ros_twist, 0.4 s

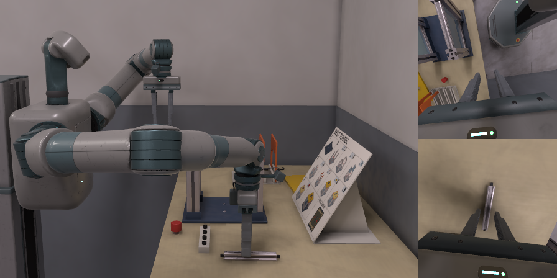R 604 -241 33, 0 0 -100, -5 -100 0, 42. L 334 310 277, 0 0 -100, -100 1 0, 42. Base. Camera 519 -1511 580, -1 98 -20, 100 1 0

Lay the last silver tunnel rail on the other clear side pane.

right_twist: {linear: {x: 0.001, y: 0.002, z: -0.027}, angular: {x: 0.00, y: 0.01, z: 0.00}}
right_gripper: {position: 0.042}
left_twist: {linear: {x: 0.000, y: 0.000, z: 0.000}, angular: {x: 0.00, y: 0.00, z: 0.00}}
left_gripper: {position: 0.042}
cmd_vel: {linear: {x: 0.000, y: 0.000}, angular: {z: 0.000}}
